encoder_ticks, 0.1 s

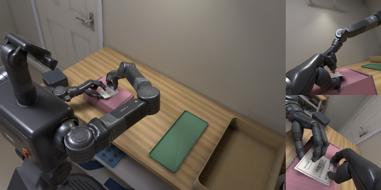R joints 90 13 -102 72 111 -44 -29, 513 74 955, 0 0 -100, 20 98 0, 24, tips 15 28 125, 24 69 126, 6 66 125, -10 40 66, -21 39 60. L joints 12 49 -48 122 122 21 -56, 425 76 971, 54 -68 -50, -67 1 -74, 29, tips 17 -23 124, 23 -67 125, 7 -67 125, -10 -41 65, -21 -40 59. Torso joints 339. Base. Camera -251 -589 1893, 62 36 -70, 58 -81 9
3075,2193,882,2868,3306,1551,1723,24,15,28,125,24,69,126,6,66,125,-10,40,66,-21,39,60,2188,2602,1504,3441,3437,2289,1411,29,17,-23,124,23,-67,125,7,-67,125,-10,-41,65,-21,-40,59,339,0,0,2048

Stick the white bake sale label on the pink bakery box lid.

3070,2190,874,2865,3303,1546,1722,23,15,28,125,24,65,125,6,66,126,-10,40,66,-21,39,60,2159,2617,1507,3472,3422,2305,1414,27,15,-26,124,23,-67,125,7,-67,125,-10,-40,65,-22,-39,60,339,0,0,2048
